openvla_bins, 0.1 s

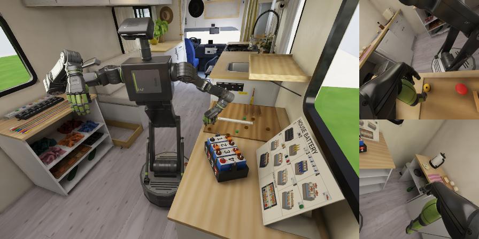R -424 -62 755, 6 83 56, 32 51 -80, 96, tips 15 -12 123, 21 106 124, 4 106 125, -13 107 122, -28 104 102. L 206 29 1117, 7 83 56, 97 -18 14, 24, tips 15 -20 124, 15 -74 125, 6 -43 75, -10 -41 66, -21 -39 59. Base. Camera 726, -7 -83 -56

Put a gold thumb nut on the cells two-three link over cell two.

128 128 128 128 128 128 255 128 128 128 128 128 128 128 128 128 128 128 128 128 128 128 129 134 132 128 128 128 65 128 128 128 128 128 128 128 128 128 128 128 128 128 128 128 128 128 128
